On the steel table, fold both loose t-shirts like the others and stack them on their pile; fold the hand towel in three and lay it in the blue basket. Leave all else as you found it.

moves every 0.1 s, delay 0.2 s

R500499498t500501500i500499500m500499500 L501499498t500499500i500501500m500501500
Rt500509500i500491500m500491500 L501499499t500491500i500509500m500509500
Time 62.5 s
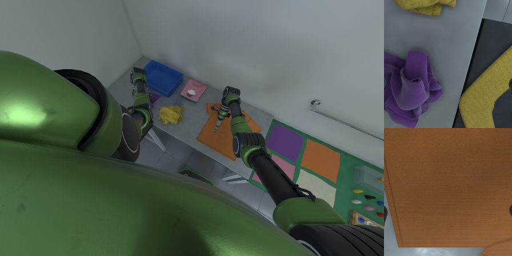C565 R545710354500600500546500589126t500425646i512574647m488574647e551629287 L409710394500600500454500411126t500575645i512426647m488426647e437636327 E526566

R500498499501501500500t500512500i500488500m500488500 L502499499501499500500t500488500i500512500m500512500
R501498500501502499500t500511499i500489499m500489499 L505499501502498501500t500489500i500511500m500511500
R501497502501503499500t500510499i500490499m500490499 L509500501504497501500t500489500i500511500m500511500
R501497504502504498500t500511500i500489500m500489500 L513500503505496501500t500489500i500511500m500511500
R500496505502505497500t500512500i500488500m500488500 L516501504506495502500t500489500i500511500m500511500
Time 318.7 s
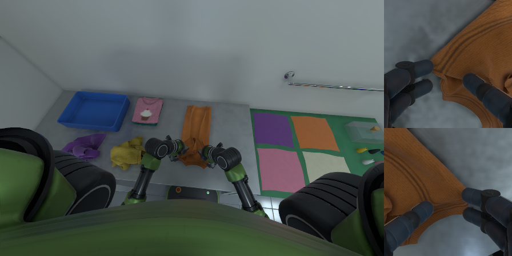C561 R515688298492600501570506429029t500476645i512522646m488523646e565650207 L478688306508600499586494551030t500524645i512477647m488477647e426650220 E505562

R500513500 L500514500500497498500
R500509500500502502500 L500510500
R500505500 L500505500500499499500
hold
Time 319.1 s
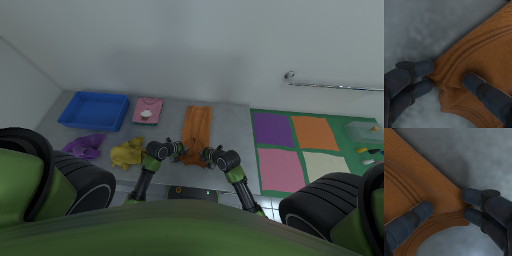C561 R515693298490600501568507427029t500476645i512522646m488523646e565649206 L478693306510600499584492554030t500524645i512477647m488477647e426649218 E505562

hold
Ri500501501
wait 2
R499502500t500504501i500497501m500496501 L501502500t500496500i500505500m500505500
R499502501t500504500m500496500 L502502501
R498502502t500505500i500496500m500495500 L503502502t500496500m500505500
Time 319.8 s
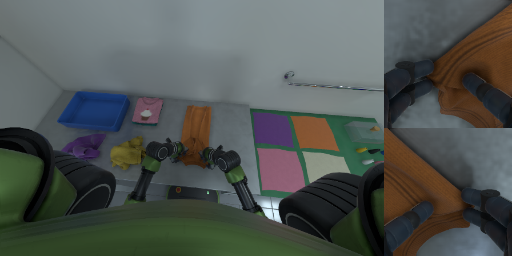C561 R515693298490599501568508427029t500476645i512522646m488522646e565649206 L478693306510599499583492555030t500524645i512477647m488477647e426649218 E505562

R497502503t500506500i500495500m500495500 L503502502t500496500i500504500m500505500
R497502503m500495500 L503502502t500496500i500504500m500505500
R497502502t500505500i500496500m500495500 L503501502t500496500m500505500
R498502502t500506500i500496500m500495500 L503501502t500496501i500504501m500505500
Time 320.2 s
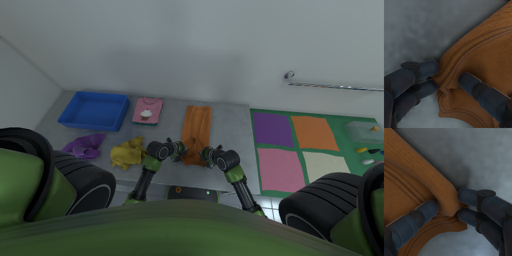C561 R514693299489599501568508427017t500483646i512517646m488516647e565649207 L479693307510599499583492555017t500518645i512483646m488484647e426649219 E505562

R498502502t500506500i500496500m500495500 L503501502t500496501m500505500
R498502502t500506500i500496500m500495500 Lt500496500i500504500m500505500
R498503501t500506500i500496500m500495500 L502502501t500495500i500505500m500505500
Rt500506500i500496500m500495500 Lt500495500i500505500m500506500
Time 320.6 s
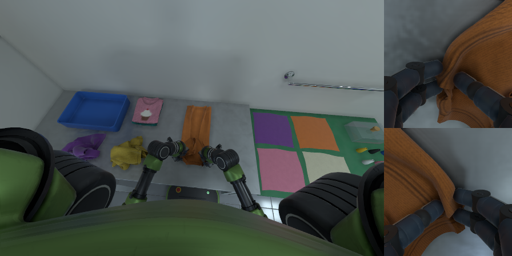C561 R513693300489599501568509427006t500489646i512513646m488511647e565650208 L480693308511599499583492554008t500513646i512487647m488490647e426650220 E505562

Rt500501500i500495500m500494500 Lt500495500i500505500m500506500
Ri500495500m500494499 Lt500499500i500506500m500507500
Ri500494500m500493499 Lt500500499i500507499m500507499
Ri500494499m500493499 Li500507499
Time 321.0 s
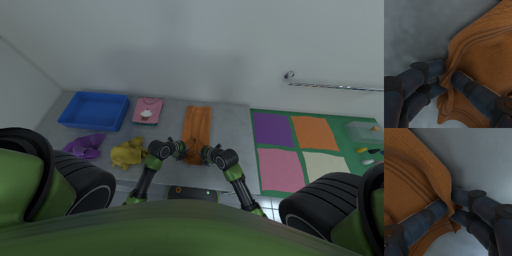C561 R513693300489599502568509427001t500491646i512510647m488508648e564650208 L481693308511599499583491555002t500511646i512490647m488493648e426650220 E505562

Ri500493499 L500503500i500508499
R500503500i500493499
Ri500493499m500497498 Lt500492497i500506497m500508496
Rt500508497i500494497m500492497 Lt500486494i500510495m500513494
Rt500515493i500490494m500487494 Lt500481492i500513493m500516492
Rt500519490i500486492m500484492 Lt500482492
Rt500518491
Ri500487494
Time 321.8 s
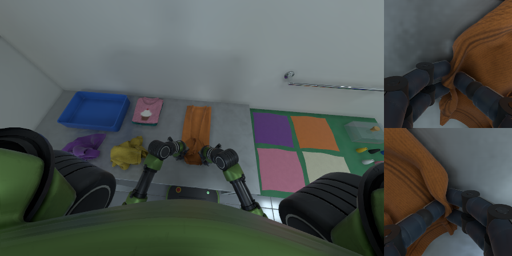C561 R513693300489599501568509427000t500490645i512505647m488503647e565650208 L481693308511599499583491555000t500513646i512495647m488497648e426650221 E505562

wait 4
R501501500500500499500 L500501500
R501500500 L500500500
R501497501 L500497501
R500494502 L500494502
R500489503 L501489503500499500500
R500486504501501499500 L501486504501499501500
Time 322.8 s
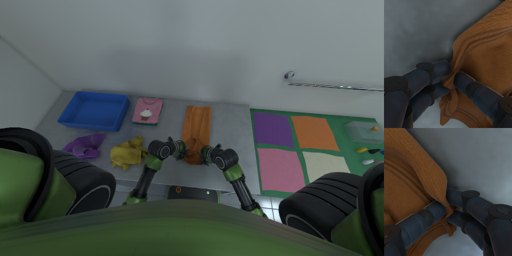C561 R513693300490599501568508427000t500490645i512505647m488503647e564650208 L481693308510599499583492554000t500513646i512495647m488497648e426650221 E505562

R501482506 L501483505501499501500
R500479508501501499500 L501480507501499501500
R501476511501502499500 L502477510502498500500
R501474513502502499500 L502475512
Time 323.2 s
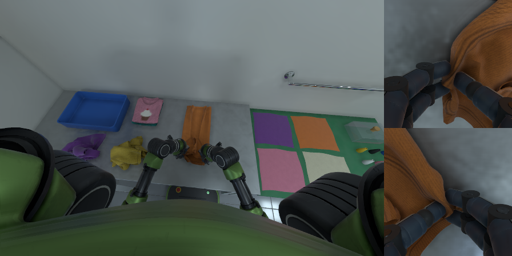C561 R513688302490600502567508426000t500491645i512505647m488503647e563651211 L481688309510600500583492555000t500513646i512495647m488497648e427651223 E505562

R501470516503502499500 L503473515503498500500
R502467519504503499500 L502471518504497500500
R502464524506504499500 L503467522506496500500
R503462528508504500500 L503466525508496499500
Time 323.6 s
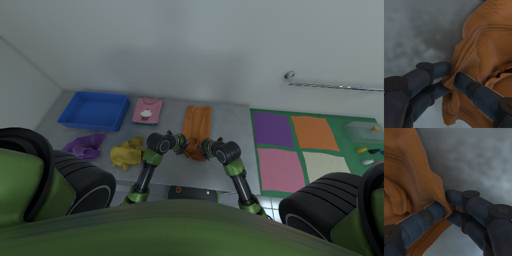C561 R514678307492600505566509425000t500490645i512505647m488503647e560653216 L482679314510599503582490557000t500513646i512495647m488497648e429653228 E505562

R504462532509505500500 L504466529509495499500
R505464536510505499500 L504469532510495499500
R505471538510505499500 L504474534510495499500
R504477539510505500500 L504479535509495498500
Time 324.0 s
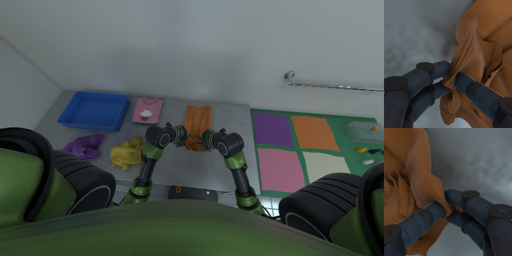C561 R515666317493599514561516423000t500490645i512505647m488503647e556656226 L483668323511599512578484560000t500513646i512495647m488497648e433655237 E505562

R505482540509505500500 L504484537509495498500
R505485541509505500500 L504487538509494497500
R505489542509506500500 L505490539509494498500
R505493542509506501500 L504494539508494498500
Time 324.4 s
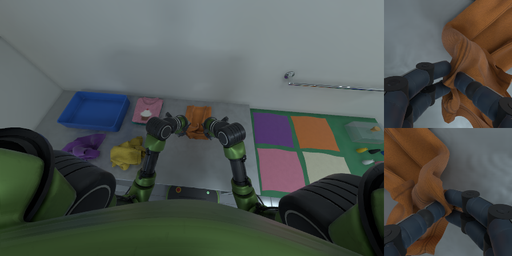C561 R517658331494597525557524421000t500490645i512505647m488503647e552657236 L485661336512597523574476562000t500513646i512495647m488497648e437657245 E505562

R504500541507505501500 L505500538507495498500
R504507540505505501500 L504506537505495498500
R505517539503505501500 L504514536503495498500
R505524538503505502500 L504521535502495498500
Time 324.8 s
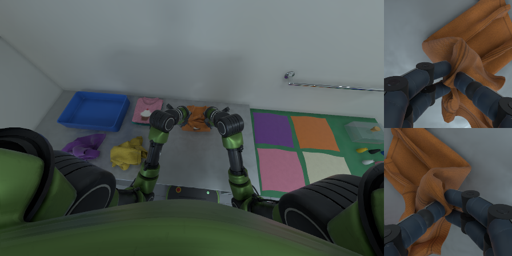C561 R519656346496594534552531420000t500490645i512505647m488503647e549657244 L487659349512594532569469565000t500513646i512495647m488497647e440657252 E505562

R505528537503505502500 L504525534502496498500
R504530536502504502500 L504526533502496498500
R504530535501503501500 L504526532501497499500
R504529534500502500500 L504525531500497499500
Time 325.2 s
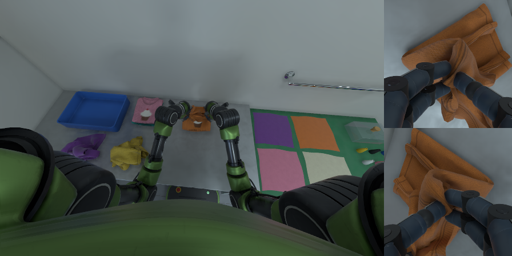C561 R521663357496593536547534419000t500490645i512505647m488503647e549657248 L488666360513593534565466568000t500513646i512495647m488497647e442657257 E505562

R504527531 L503523528
R503524528499501500500 L503522525499499500500
R503522524499501500500 L502520521499499501500
R502520521 L502518519
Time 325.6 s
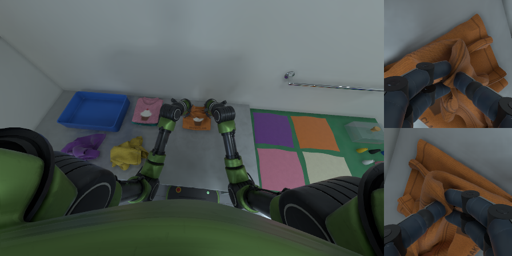C561 R523674371496593536544534417000t500491645i512505647m488503647e547656256 L490675372513593534563466570000t500513646i512495647m488497647e444656264 E505562

R502518518500501500500 L502516516
R502516515 L502513513
R501512512500501500500 L501511510500500500500
R501509509 L501509508
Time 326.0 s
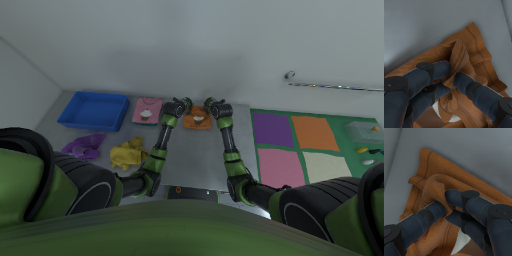C561 R523681377497594535543533416000t500491645i512505647m488503647e547655260 L491681378512593534562467571000t500513646i512495647m488497647e446656268 E505562

R501507506 L501506506499499500500
R501505504 L501504503
L500502501
R500500500
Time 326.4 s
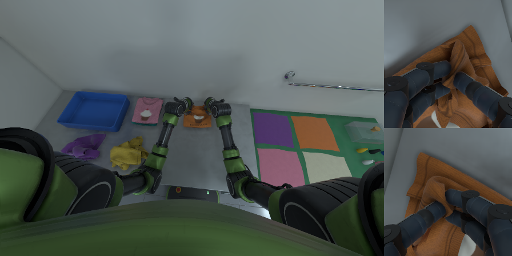C561 R524685381497594535543533416000t500491645i512505647m488503647e547654263 L491685382511594533562467571000t500513646i512495647m488497647e447655271 E505562

hold
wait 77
R500498497499500500500 L500497498
R499495495 L500494496
R499491490499499500500 L499490492499501500500
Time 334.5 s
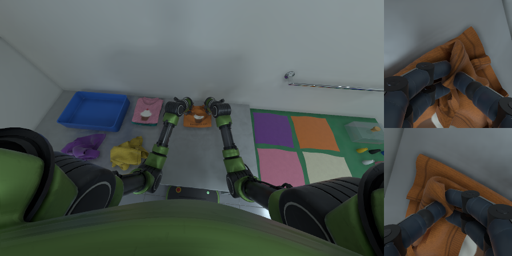C561 R524685382497594535543533416000t500491645i512505647m488503647e547654263 L491686382511594533562468572000t500513646i512495647m488497647e447655271 E505562

R498486486498499500500 L499486489498501500500
R498481479497499500500 L498480484497501500500
R497476475496499501500 L497476480496502501500
R497473468496498501500 L497472474495502501500
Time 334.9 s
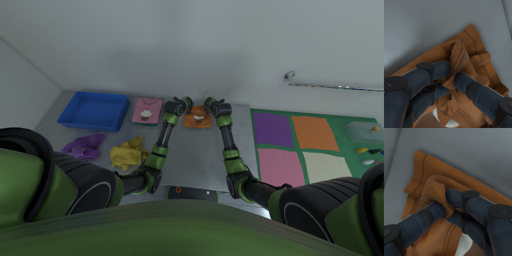C561 R524682379497594533543531416000t500491645i512505647m488503647e547655262 L491682380512594531562468572000t500513646i512495647m488497647e446655270 E505562

R496470464495498501500 L497470470495502500500
R496468461495498500500 L496470466495502500500
R496468460495497500500 L496471464495503500500
R496467459496497500500 L495473462496503501500
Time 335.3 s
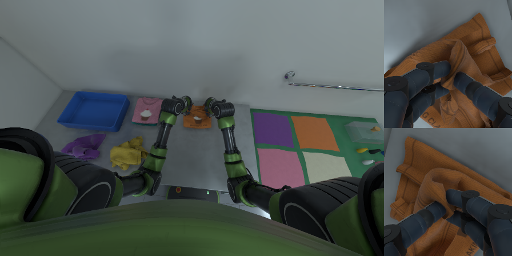C561 R522673368495596529545528415000t500491645i512505647m488503647e547656257 L490673371512596526564472572000t500513646i512495647m488497647e445656267 E505562

R495468459496496500500 L496474460497504501500
R495470459497496499500 L495477458497504501500
R495474458497496499500 L496481458497504501500
R496483456497496499500 L495488457497504502500
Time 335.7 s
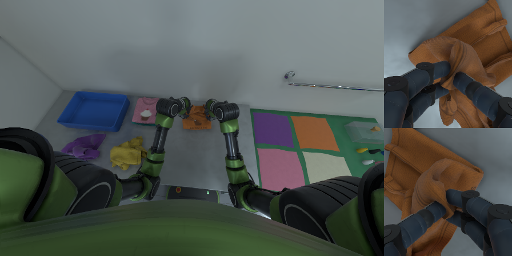C561 R520662354494597524548524416000t500491645i512505647m488503647e548656253 L488664358512597522567476570000t500513646i512495647m488497647e444657262 E505562

R495492455497495499500 L495494458497505502500
R495501454496495499500 L495501458497505502500
R495507455496495500500 L496506459497505501500
R495512458496496500500 L496510462497504501500
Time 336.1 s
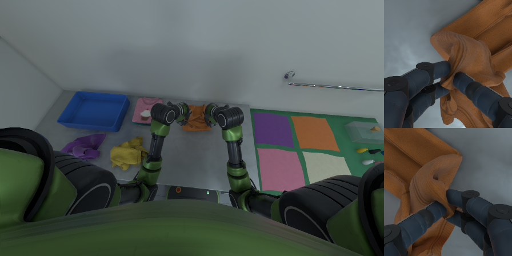C561 R518657340494598521553521418000t500491645i512505647m488503647e549657244 L486660344511598519571479567000t500513646i512495647m488497647e441657254 E505562

R496515461497496500500 L496513466497504501500
R497516467497497500500 L497513472497503501500
R498515473498497500500 L498512477497503500500
R498512481 L498509484498502500500
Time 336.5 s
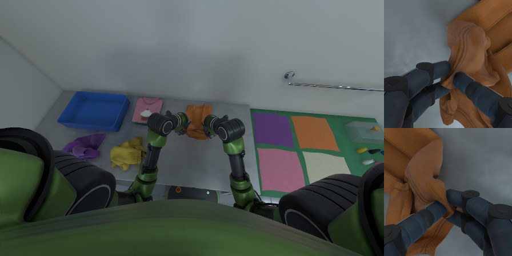C561 R517660327493598517556518419000t500491645i512505647m488503647e552657235 L485663333510598515574482565000t500513646i512495647m488497647e437657245 E505562

R499508488499499500500 L499506489
R499504495 L499504496
R500502500499500500500 L500501501499500500500
R500501506498500500500 L500500507498500500500
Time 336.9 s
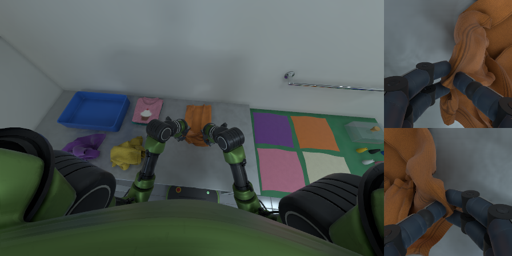C561 R516665320493599515558516420000t500491645i512505647m488503647e555656227 L484667326511599513576484563000t500513646i512495647m488497647e434656239 E505562

R501500511497501500500 L501500512497499500500
R502500517497501500500 L502500517497499501500
R502500521496502501500 L502501521496498501500
R503501525495502501500 L503501525495498501500
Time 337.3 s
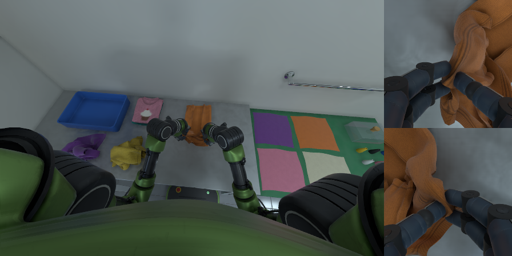C561 R516666322493599513558514420000t500491645i512505647m488503647e554657231 L484667329510599510576485564000t500513646i512495647m488497647e436657244 E505562

R503503529493502501500 L503503528493498500500
R504509532491502501500 L504507531491498500500
R504515534489502501500 L503513532489498501500
R504522534488502501500 L504519532488498502500
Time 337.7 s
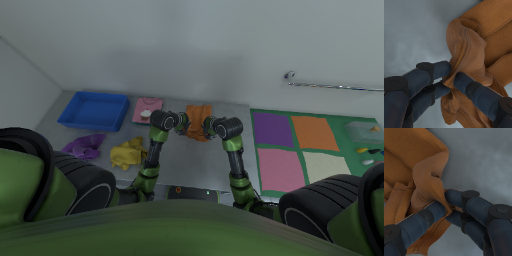C561 R517667331492599506556510418000t500491645i512505647m488503647e550657243 L485668338509599504574491566000t500513646i512495647m488497647e441657256 E505562

R504526533488501501500 L504522532488498502500
R504527532488501501500 L504523532488498501500
R504525532488502501500 L504523531488498501500
R504522533488503501500 L504521531488498501500
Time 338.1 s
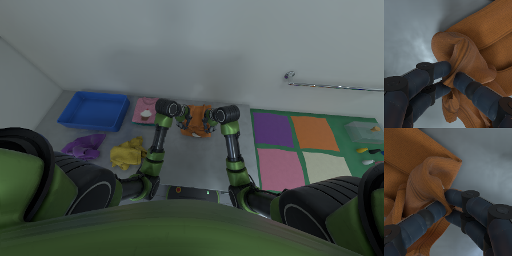C561 R519674342490599492555498416000t500491645i512505647m488503647e547656257 L487675348507599489573502568000t500513645i512495647m488497647e446655270 E505562

R504519533489503501500 L504519532489498502500
R505515535490502500500 L504515533490498502500
R505510535492501500500 L504511534492498502500
R505507536493501499500 L504507535494499502500
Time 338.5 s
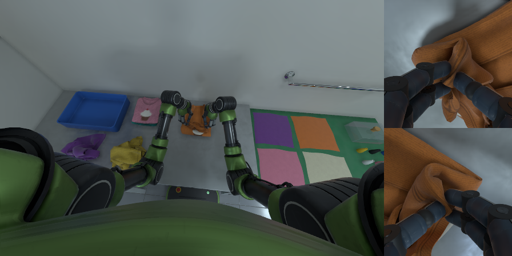C561 R520682353488597477552487416000t500491645i512505647m488503647e546652271 L488682359506597475571514569000t500513645i512495647m488497647e450651284 E505562

R504504536495501499500 L504504534495499502500
R503503534496501499500 L503503532496499501500
R503502530497501499500 L503502528497499501500
R503501524498501500500 L502501524498499501500
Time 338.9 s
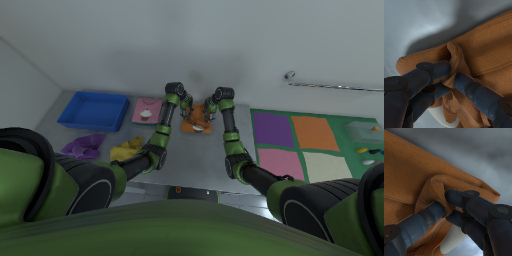C561 R522685365489594469551479417000t500491645i512505647m488503647e546646285 L490685371504594467570521568000t500513645i512495647m488497647e453645297 E505562

R503499520498500500500 L502499519499500501500
R502499514499500500500 L502499513
R501499509 L501499508500500500500
hold
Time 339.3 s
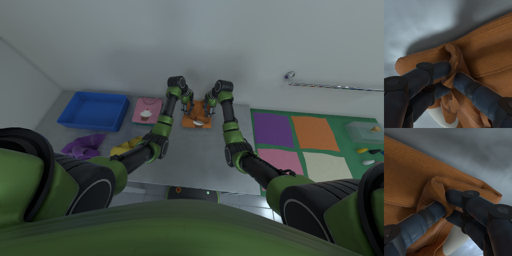C561 R523686373488593466551476417000t500491645i512505647m488503647e546642292 L491686378503593464569524568000t500513645i512495647m488497647e454641303 E505562

L500499501
hold
hold
hold
hold
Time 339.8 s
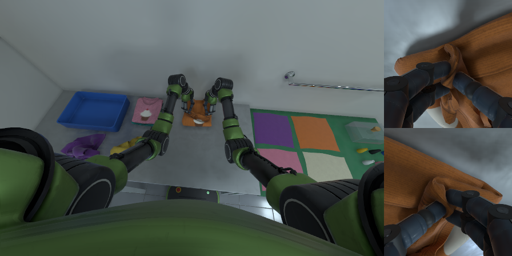C561 R523686376489593466551476417000t500491645i512505647m488503647e546640295 L491686381503593464569524568000t500513645i512495647m488497647e455639306 E505562

hold
L500499499
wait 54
R500498499 L500498498
R500497498501500500500 L500496497501500500500
R500494496502500500500 L499493496502500500500
R500491494503500500500 L499490494503500500500
R499487491504500500500 L499487491504500499500
R499485489506500500500 L499485488506500499500
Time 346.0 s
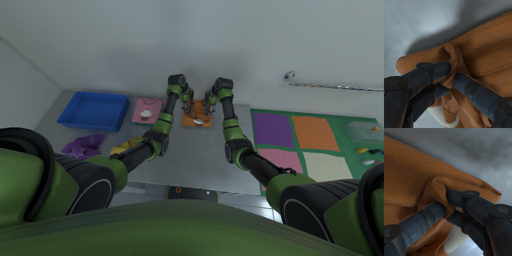C561 R523684375489594467551477417000t500491645i512505647m488503647e546641293 L491684380503594465569523569000t500513645i512495647m488497647e455640304 E505562

R498482487507500500500 L498481485507500499500
R498479484508501500500 L498479482508500499500
R498476480510501500500 L497477479509500498500
R497474476511500499500 L497476475511500498500
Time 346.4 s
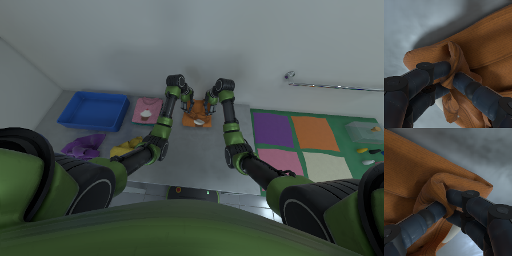C561 R523680372489595473550482416000t500491645i512505647m488503647e546644289 L491680377504596471569519570000t500513645i512495647m488497647e454643300 E505562

R497472472512499499500 L496474470512501498500
R496470468512498499500 L496473466512502498500
R496470465512497499500 L496474464512503498500
R496472462512496499500 L496477462512503498500
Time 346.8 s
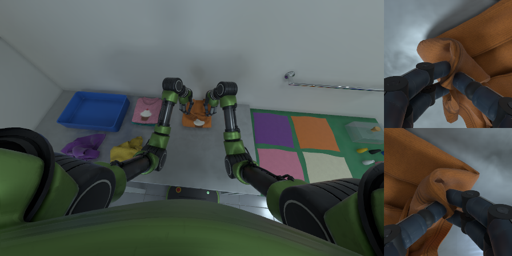C561 R522672366490598485550492414000t500491645i512505647m488503647e546649279 L490672370506598483570508571000t500513645i512495647m488497647e451649290 E505562

R495479459512496499500 L496484460512503499500
R495488457510496499500 L495490459510504499500
R495495455508496499500 L495496457508504499500
R495500453505496499500 L495500456505504500500
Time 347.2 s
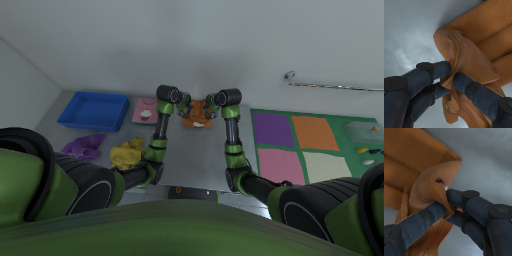C561 R520662352492600502554506416000t500491645i512505647m488503647e546654263 L488664356509600500572494569000t500513645i512495647m488497647e447655272 E505562

R495504451504496500500 L495503455504504500500
R495506449503495500500 L495505455503505500500
R495507449503495500500 L495506454503505500500
R495508450503495499500 L495507454503505500500
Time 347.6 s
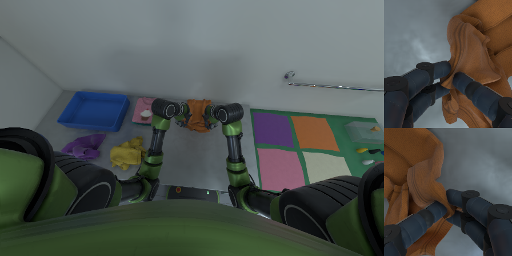C561 R518662336492599508558511419000t500491645i512505647m488503647e549657246 L486664342509599506576489565000t500513645i512495647m488497647e442657256 E505562

R495510452501495500500 L495509455501505500500
R495512454499495500500 L495511457498505500500
R496515458497495501500 L496514460497505500500
R496517461496495501500 L496516463497505500500
